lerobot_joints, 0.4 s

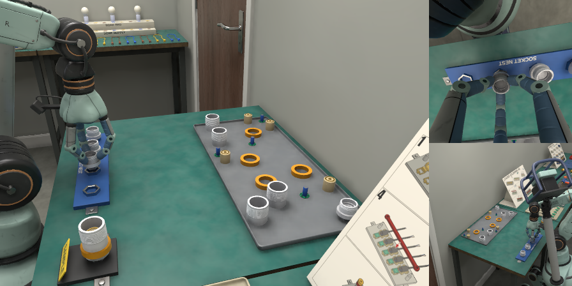R joints -23 -44 143 -5 69 -28, 150 46 57, -2 1 -100, 62 78 -1, 25, tips 0 -20 146, 19 11 146, -17 10 146. Torso joints 23. Base. Camera 237 -691 444, 23 86 -46, 97 -26 0
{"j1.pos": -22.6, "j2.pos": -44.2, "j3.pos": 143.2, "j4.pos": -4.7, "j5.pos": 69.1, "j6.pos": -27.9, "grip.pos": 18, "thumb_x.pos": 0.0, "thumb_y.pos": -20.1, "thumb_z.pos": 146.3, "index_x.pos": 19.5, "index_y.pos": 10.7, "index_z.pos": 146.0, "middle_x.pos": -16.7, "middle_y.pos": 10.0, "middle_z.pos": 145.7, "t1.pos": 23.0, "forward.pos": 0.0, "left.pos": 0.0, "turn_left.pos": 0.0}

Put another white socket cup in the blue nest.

{"j1.pos": -22.2, "j2.pos": -43.8, "j3.pos": 144.6, "j4.pos": -4.7, "j5.pos": 67.1, "j6.pos": -28.1, "grip.pos": 7, "thumb_x.pos": 0.0, "thumb_y.pos": -7.9, "thumb_z.pos": 140.8, "index_x.pos": 3.8, "index_y.pos": 1.6, "index_z.pos": 138.5, "middle_x.pos": -3.7, "middle_y.pos": 1.9, "middle_z.pos": 138.7, "t1.pos": 23.0, "forward.pos": -0.2, "left.pos": 0.1, "turn_left.pos": 0.0}
